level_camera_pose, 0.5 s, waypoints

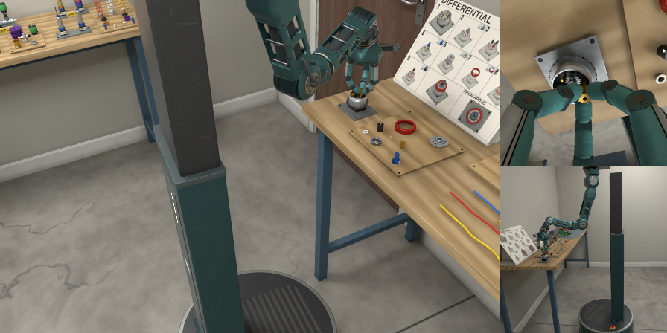R 283 751 1282, 0 100 0, -43 0 -90, 7, tips 0 -10 152, 11 6 152, -10 6 152. Base. Camera 830, -4 63 78, 100 6 0
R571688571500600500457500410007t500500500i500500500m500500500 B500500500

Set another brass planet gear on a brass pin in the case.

R571690571500600500457500410000t500506497i492495495m509496495
